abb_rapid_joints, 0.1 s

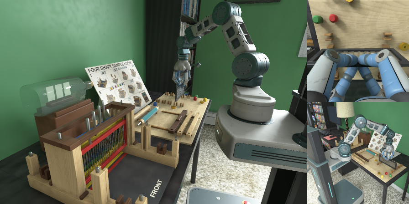R joints 94 -53 28 96 0 56 -77, 361 -439 120, 0 -1 -100, 81 58 0, 8, tips 0 -14 155, 14 0 155, 0 14 155, -14 0 156. Torso joints 503. Base. Camera 268 679 388, 23 -92 -33, -97 -25 2
MoveAbsJ [93.7,-52.5,27.8,95.6,0.4,56.3,-76.9], vmax, fine, tool0;
g_MoveTo 8.5;
Set_thumb [0.0,-13.5,154.8];
Set_index [13.8,0.0,155.4];
Set_middle [0.0,13.9,155.4];
Set_ring [-14.0,0.0,155.6];
Set_torso [502.6];
Set_base [0.0,0.0,0.0];

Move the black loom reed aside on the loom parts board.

MoveAbsJ [93.4,-52.4,28.1,95.4,0.4,56.1,-76.7], vmax, fine, tool0;
g_MoveTo 0.0;
Set_thumb [0.0,14.6,133.8];
Set_index [-28.1,0.0,117.5];
Set_middle [0.0,-28.0,117.2];
Set_ring [28.8,0.0,116.6];
